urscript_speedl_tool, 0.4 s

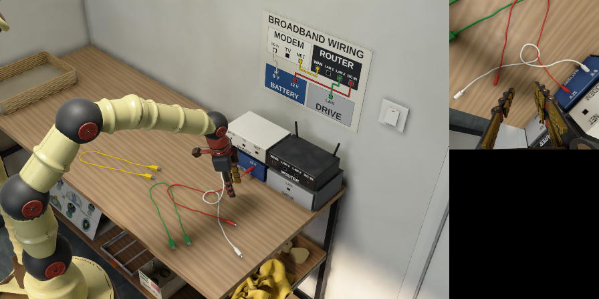R 31 1175 1282, 21 97 14, 10 -16 98, 46. Camera 1277, 0 62 78, 100 0 0

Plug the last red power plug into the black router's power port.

speedl(in_tool([0.016, -0.140, 0.052, 0.38, 0.27, 0.89]), a=5)
rq_move(166)
